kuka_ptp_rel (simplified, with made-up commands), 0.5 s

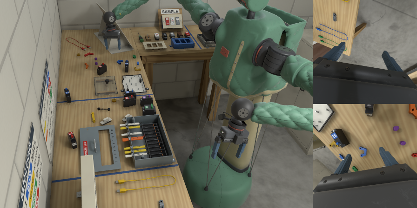R joints 45 108 -66 104 -71 68 -50, 454 -793 131, 0 18 -98, 68 -72 -13, 82. L joints 98 82 -97 129 -104 84 -59, 613 449 232, 27 10 -96, -92 31 -23, 110. Torso joints 729. Base. Camera 1388 973 1137, -49 -63 -60, -82 58 5

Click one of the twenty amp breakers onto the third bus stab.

R: PTP_REL {A1 10.09, A2 -4.07, A3 -5.14, A4 -0.02, A5 -4.82, A6 4.99, A7 -13.80}
